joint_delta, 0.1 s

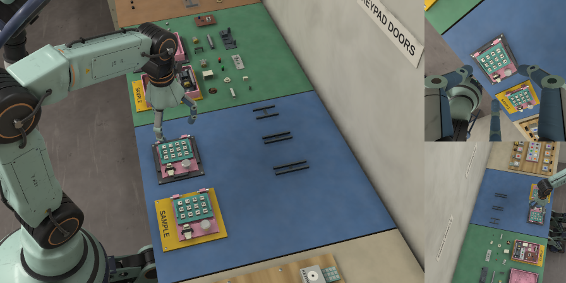R joints -34 -15 110 -7 72 96, 309 165 140, 0 1 -100, 49 -87 -1, 89, tips 0 -53 147, 46 26 146, -45 26 146. Torso joints 25. Base. Camera 288 -640 936, 10 66 -74, 97 -22 -6

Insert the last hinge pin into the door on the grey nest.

done
